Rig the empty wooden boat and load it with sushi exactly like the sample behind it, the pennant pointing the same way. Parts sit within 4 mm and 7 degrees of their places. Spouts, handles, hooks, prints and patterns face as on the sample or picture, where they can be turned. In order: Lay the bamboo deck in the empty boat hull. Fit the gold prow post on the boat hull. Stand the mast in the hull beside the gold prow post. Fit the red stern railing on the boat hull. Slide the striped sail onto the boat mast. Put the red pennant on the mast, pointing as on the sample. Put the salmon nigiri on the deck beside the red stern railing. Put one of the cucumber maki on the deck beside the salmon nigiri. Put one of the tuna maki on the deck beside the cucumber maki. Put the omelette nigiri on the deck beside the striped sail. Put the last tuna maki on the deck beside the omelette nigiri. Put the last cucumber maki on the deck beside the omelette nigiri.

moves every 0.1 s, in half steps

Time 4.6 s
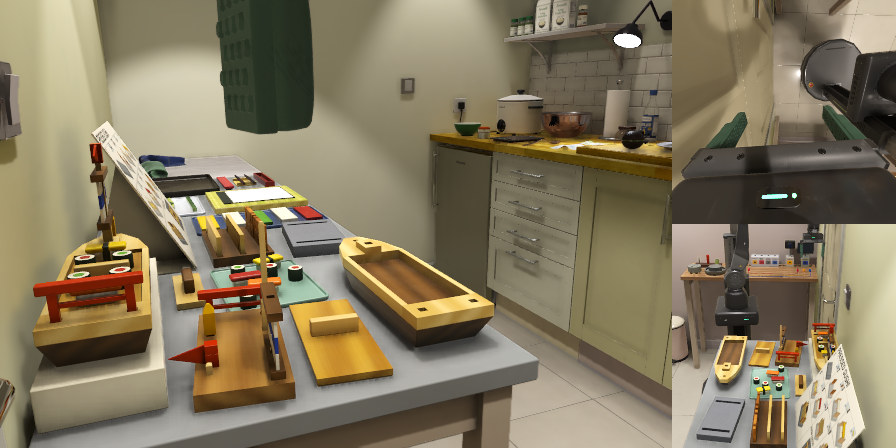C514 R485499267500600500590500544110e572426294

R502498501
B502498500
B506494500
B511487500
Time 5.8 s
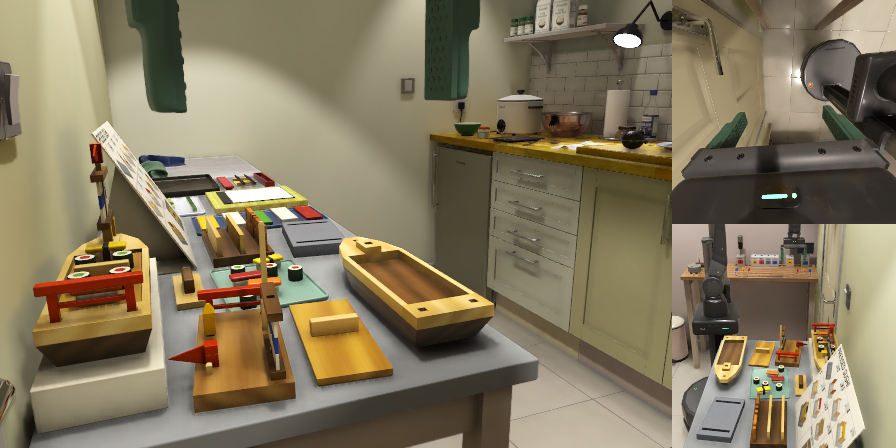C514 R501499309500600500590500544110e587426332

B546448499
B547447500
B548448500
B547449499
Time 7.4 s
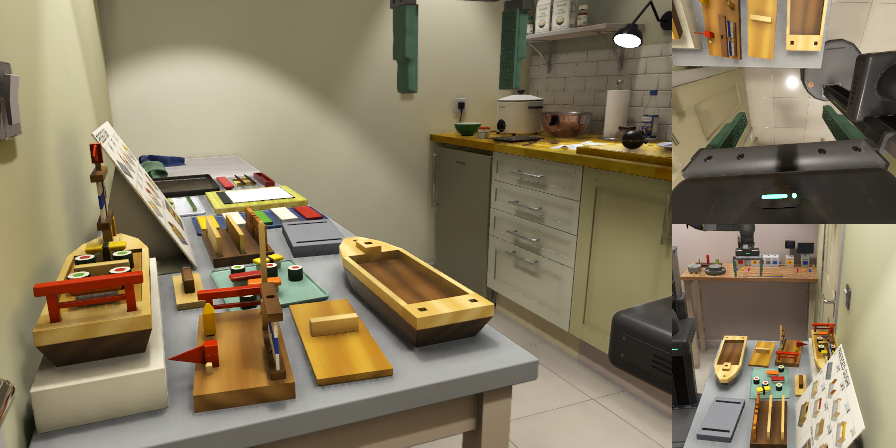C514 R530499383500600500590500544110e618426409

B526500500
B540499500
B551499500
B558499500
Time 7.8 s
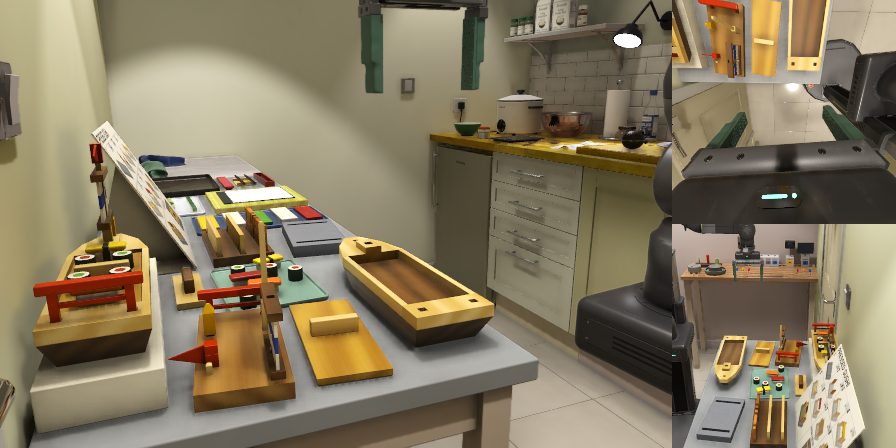C514 R522499400500600500590500544110e611426423

B561499500
B561499500
B558499500
B551499500
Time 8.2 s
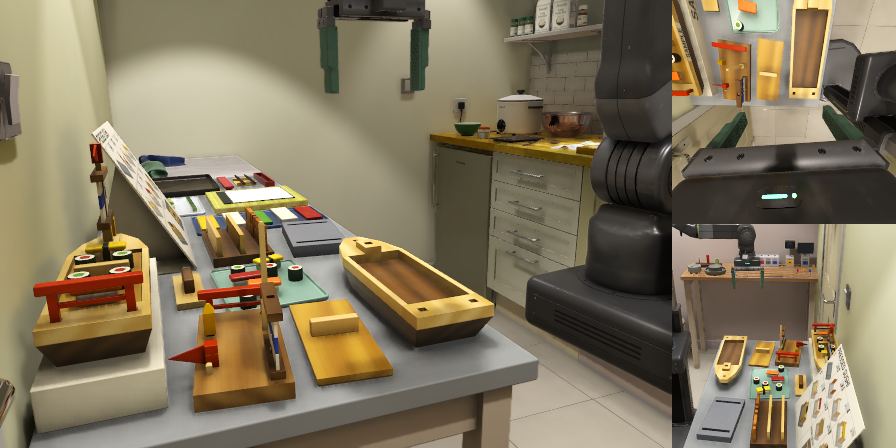C514 R511499423500600500590500544110e600426447

B541499500
B530499500
B516500500
hold
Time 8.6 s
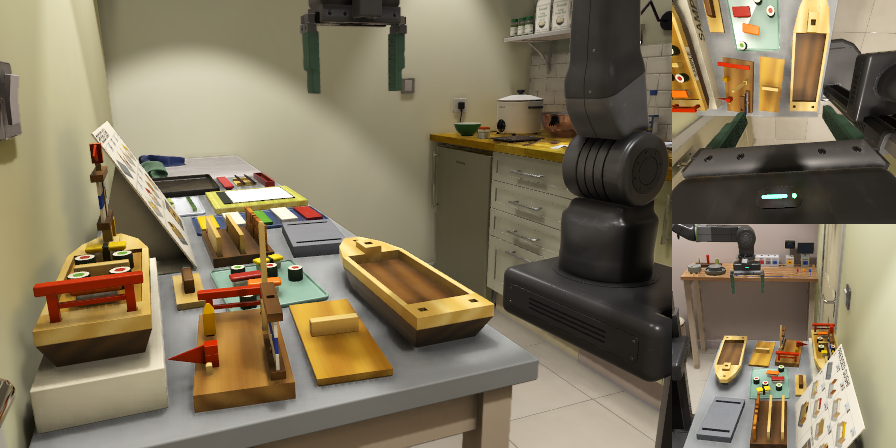C514 R507499434500600500590500544110e595426460

hold
hold
hold
hold
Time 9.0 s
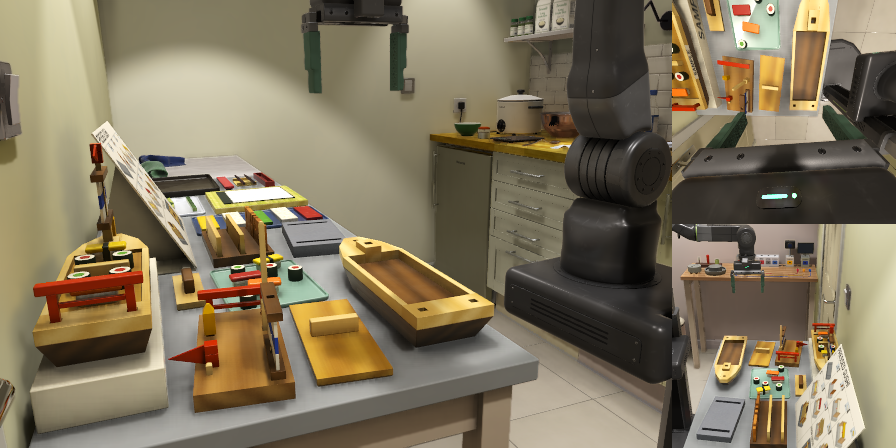C514 R507499433500600500590500544110e595426459

hold
hold
R500508500500494500460
R499518497500486500460
R497532493500476500460
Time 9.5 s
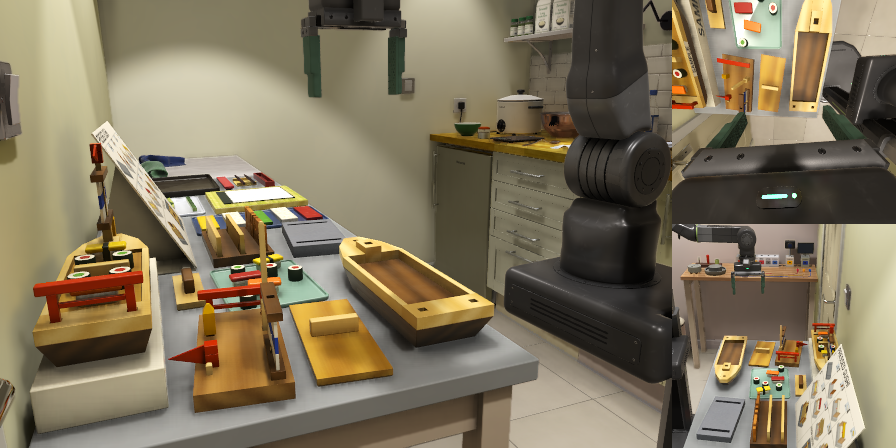C514 R507501432500600500588500548110e594426459

R495542490500468500500
R493550489500464500500
R493550489500464500460
R493550489500464500462
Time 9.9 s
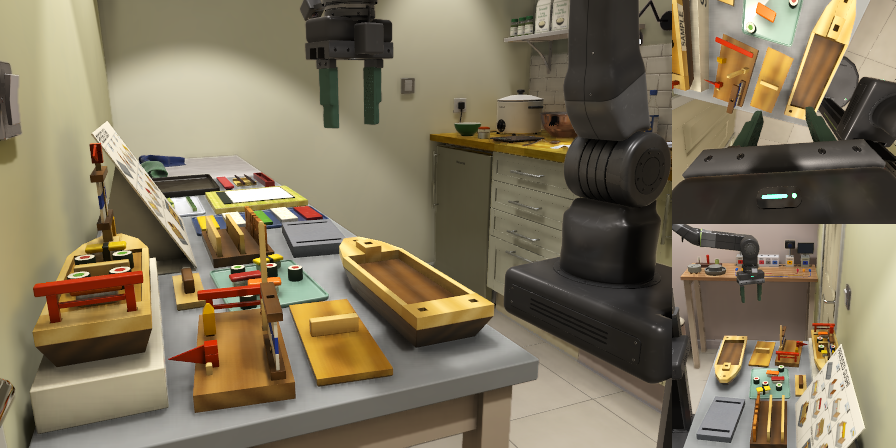C514 R505512430500600501573499568053e590427456

R493550489499462502500
R493550489499462502500
R493550489500464500500
R493550489500464500500
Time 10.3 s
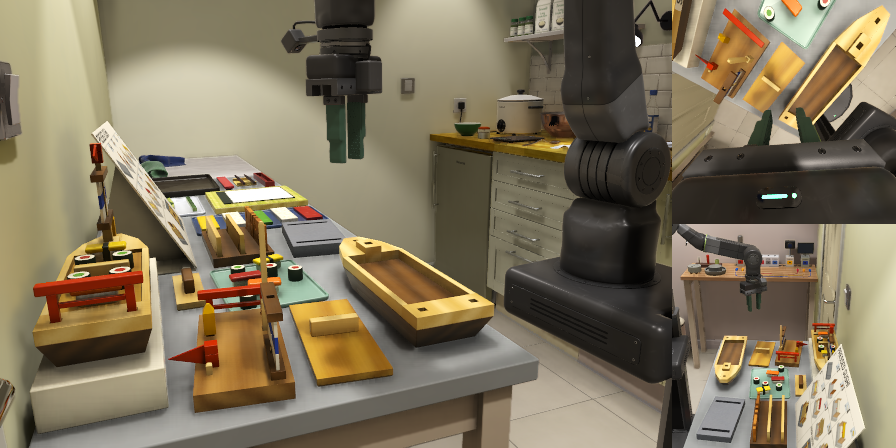C514 R503523427500600501551499586034e585429453

R493550489498462499500
R493550489498462499500
R493550489500464500500
R493550489499464502500
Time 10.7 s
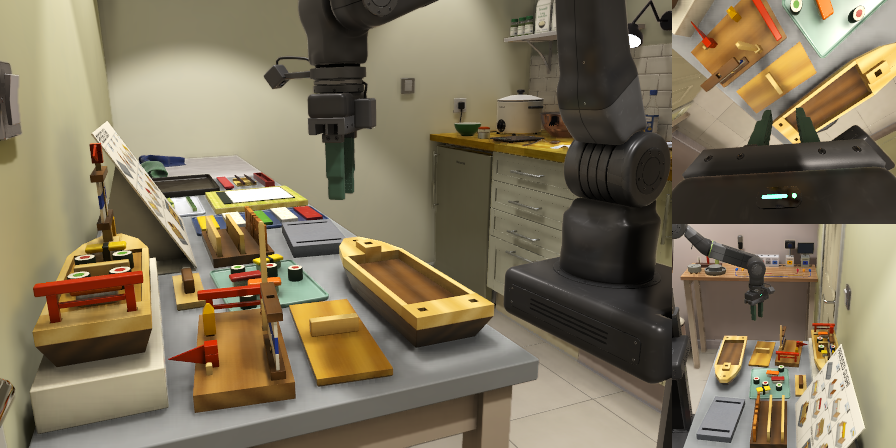C514 R501534424501600500525500597034e579431449

R493550489499462502500
R493550489500462500500
R493550489500464500500
R493552489500464500500
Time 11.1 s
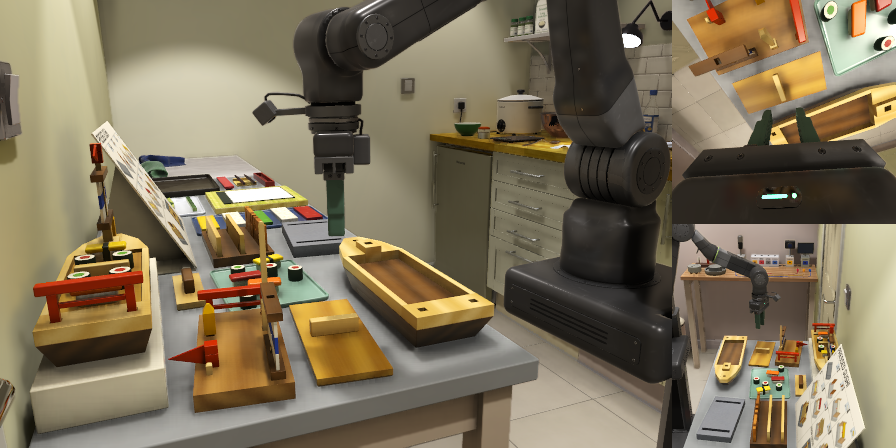C514 R499545421500600500497500600034e572435445

R493554489500466500500
R495550492500474500500
R498538496499484502500
R500520500
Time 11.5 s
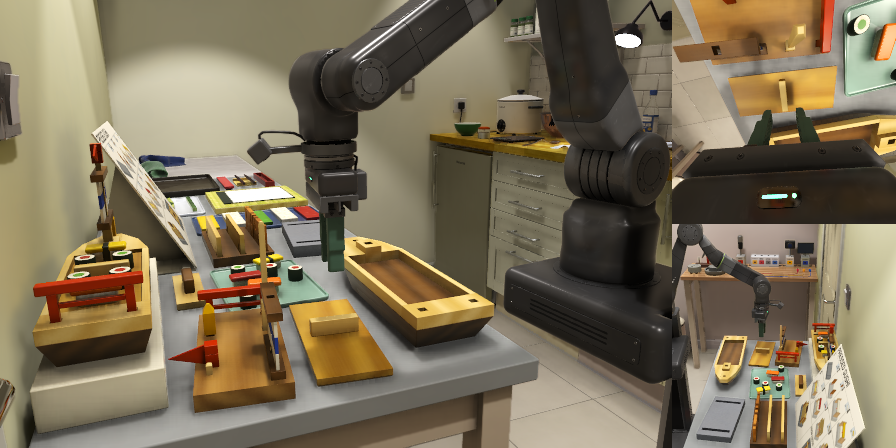C514 R498556419500600500477500597034e566439441

hold
hold
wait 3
R503498502
hold
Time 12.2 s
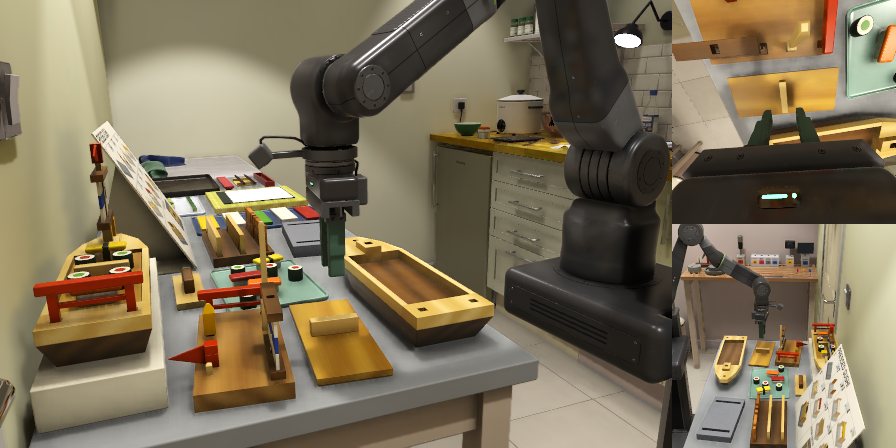C514 R498557419500600500477500597034e566439441

hold
R501498503
hold
R501502503
R501520503
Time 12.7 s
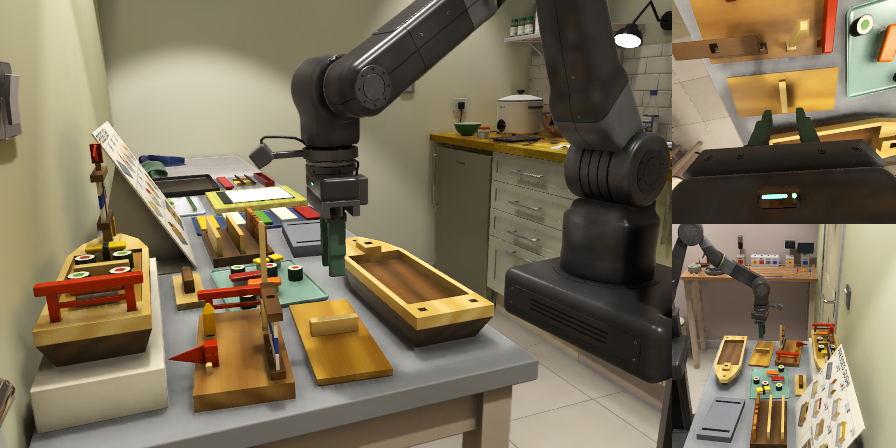C514 R498557419500600500477500597034e566439441

R501540503
R501556503
R501560503
R502556501
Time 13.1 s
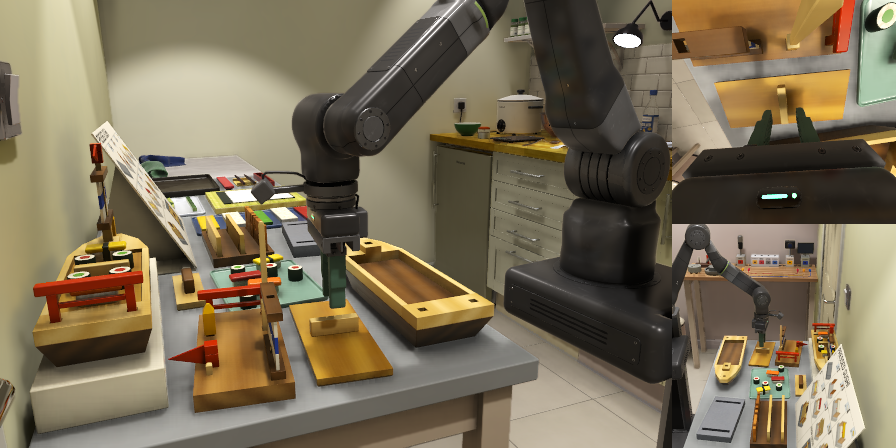C514 R498569419500600500477500597034e561443437

R502546501
R502538501
R501530503
R501518503
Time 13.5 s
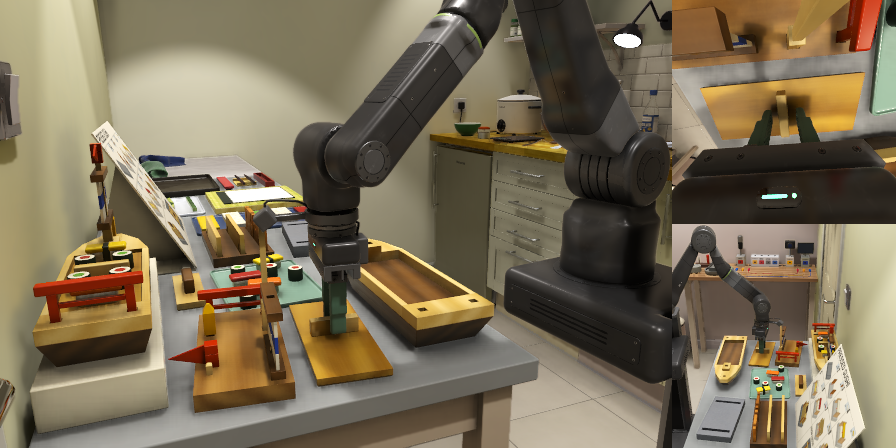C514 R498577419500600500477500597034e556447435

hold
hold
R502498501500498500466
hold
R502498501500500500500
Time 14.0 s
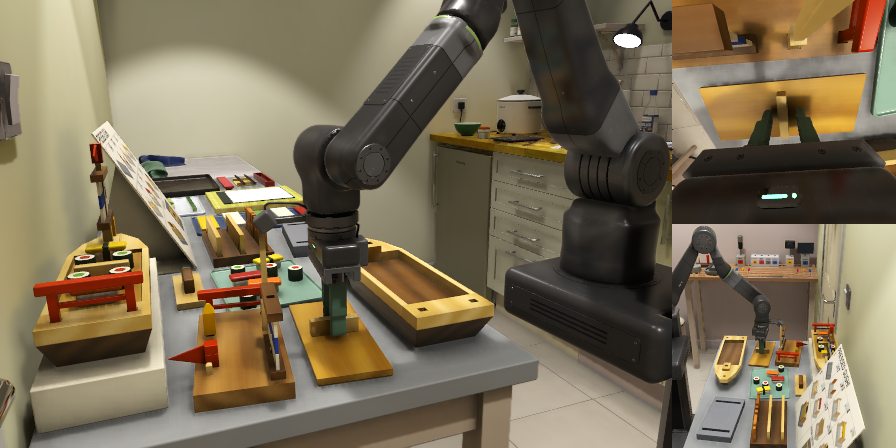C514 R498577419500600500477500597034e555447434

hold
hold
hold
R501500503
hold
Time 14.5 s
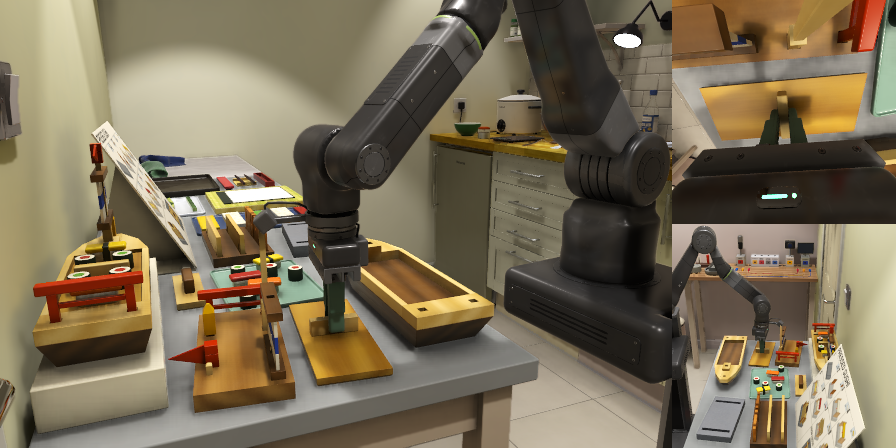C514 R498577419500600500477500597013e555447434

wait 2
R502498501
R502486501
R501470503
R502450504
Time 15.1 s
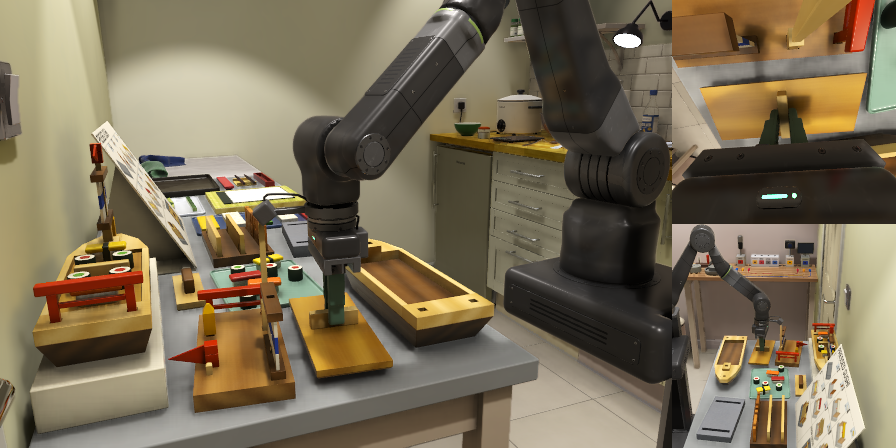C514 R498573419500600500477500597013e557446435

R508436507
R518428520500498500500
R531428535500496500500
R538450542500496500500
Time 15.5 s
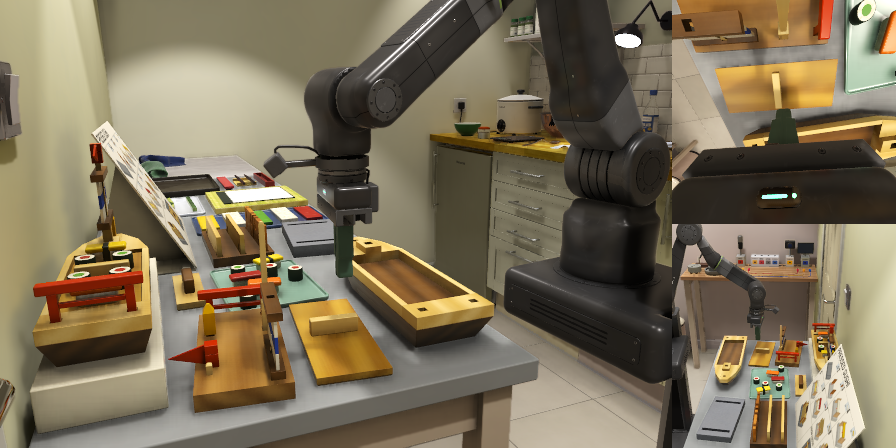C514 R502558424499600500475500597000e567438442

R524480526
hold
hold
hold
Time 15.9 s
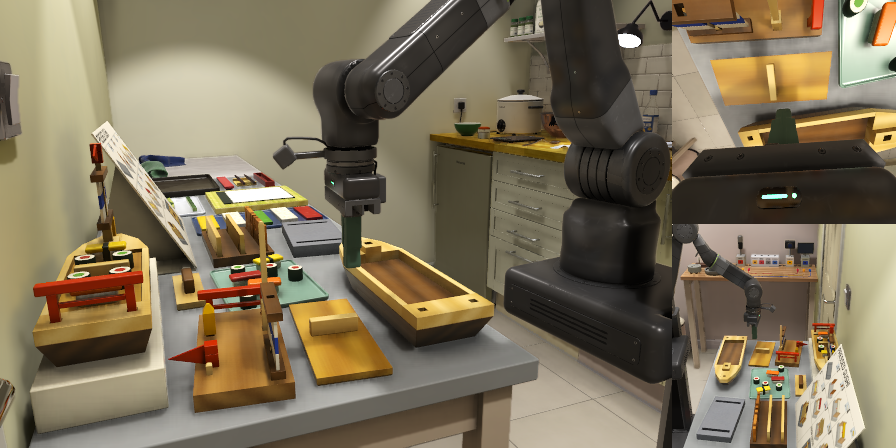C514 R504558426500600500474500597000e570436444

R502500501500500500533
R496506495
R487514487500502500500
R475530476
R471540471500502500500
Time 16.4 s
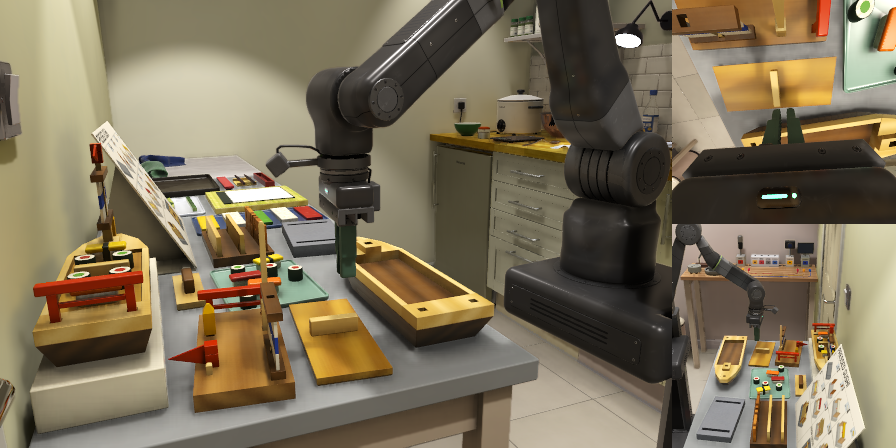C514 R501561423500600500475500597019e566439441

R478538478
R488528488499502502500
R498514496
hold
